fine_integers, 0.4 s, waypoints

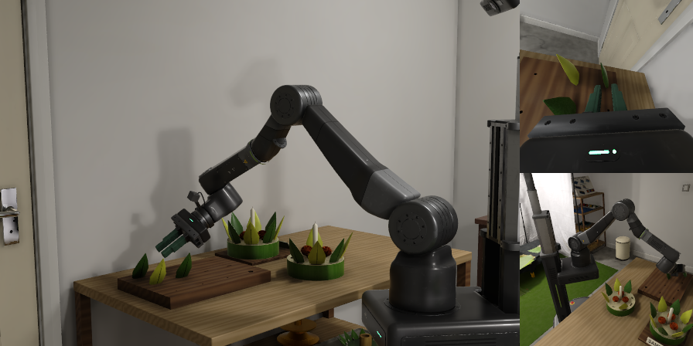R 656 -375 101, 78 32 -54, 57 -72 40, 18. Base. Camera 536 1431 533, -8 -99 -13, -100 8 -1
65573,-37516,10052,24594,11529,14792,1840,0,0,0

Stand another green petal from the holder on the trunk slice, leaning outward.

71328,-34970,5737,24244,11853,14764,1840,0,2,1
